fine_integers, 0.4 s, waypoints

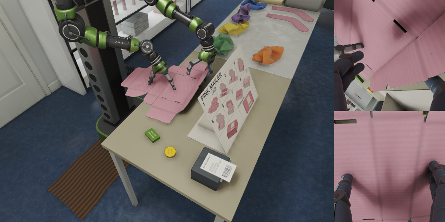R 353 -21 776, 2 1 -100, -99 -15 -2, 126, tips 0 -75 146, 12 75 146, -12 75 147. L 514 95 822, -19 -53 -83, 75 46 -47, 89, tips 0 54 145, 12 -52 147, -12 -52 147. Base. Camera 935 -807 1597, -40 56 -73, 84 54 -5
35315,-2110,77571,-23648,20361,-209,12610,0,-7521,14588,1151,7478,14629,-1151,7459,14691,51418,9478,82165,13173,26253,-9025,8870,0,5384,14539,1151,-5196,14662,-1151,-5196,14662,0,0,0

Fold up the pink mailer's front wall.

35162,-2193,76899,-23865,20477,117,11762,0,-7264,14707,1152,7064,14821,-1151,7145,14832,47166,8515,83316,17109,23982,-6232,7542,0,4984,14539,1152,-5213,14625,-1152,-5213,14625,-3,4,-2
